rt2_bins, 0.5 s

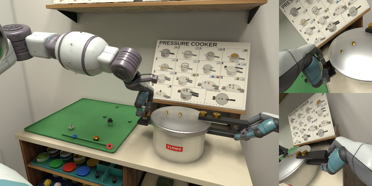R 827 -322 109, -21 80 -57, 97 26 0, 11, tips 23 36 153, 23 79 154, 9 55 78. L 738 23 125, 0 1 -100, -98 -18 0, 7, tips 24 -38 134, 27 -75 135, 9 -55 79. Base. Camera 137 -352 455, 79 52 -32, 56 -83 1

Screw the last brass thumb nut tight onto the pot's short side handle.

0 128 128 128 128 128 128 255 128 128 128 128 128 128 128 128 128 128 128 122 128 128 128 255 128 128 128 128 128 128 128 128 128 128 128 128
